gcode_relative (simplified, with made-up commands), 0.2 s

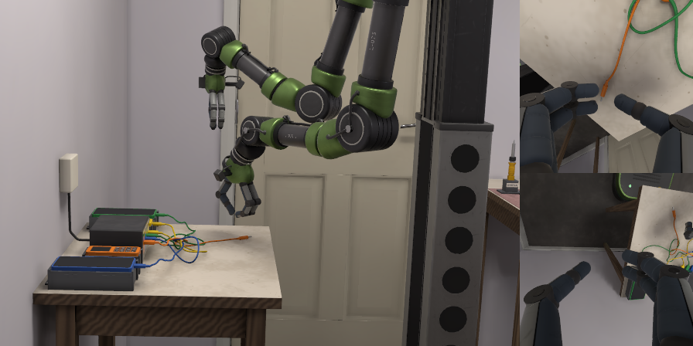R 443 -452 1082, -3 17 -99, -17 97 17, 40, tips 0 -29 145, 12 28 147, -12 28 147. L 376 -133 886, 0 -1 -100, 71 -70 1, 18, tips 0 18 130, 12 -17 130, -12 -17 130. Base. Camera 393 1846 1347, -4 -98 -17, -100 3 3

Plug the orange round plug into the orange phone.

T1 G91 G1 X0.0 Y0.0 Z0.0 A0.0 B0.0 C0.0 S40.3
T2 G91 G1 X-7.3 Y-6.8 Z-22.2 A-0.2 B-0.3 C0.4 S17.4
